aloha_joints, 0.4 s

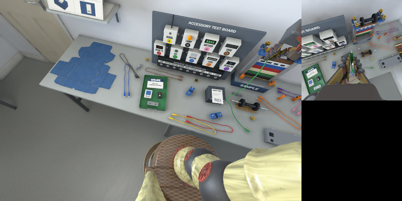R joints 36 -13 19 99 2 52 -7, 473 -306 495, 35 -21 -91, -50 -86 1, 10. Torso joints 191. Base. Camera 35 193 911, 43 2 -90, 5 -100 0
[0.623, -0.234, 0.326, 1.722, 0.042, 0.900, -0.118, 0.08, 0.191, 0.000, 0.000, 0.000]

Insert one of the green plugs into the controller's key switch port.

[0.460, -0.137, 0.397, 1.732, 0.020, 0.806, -0.039, 0.00, 0.191, 0.000, 0.000, 0.000]
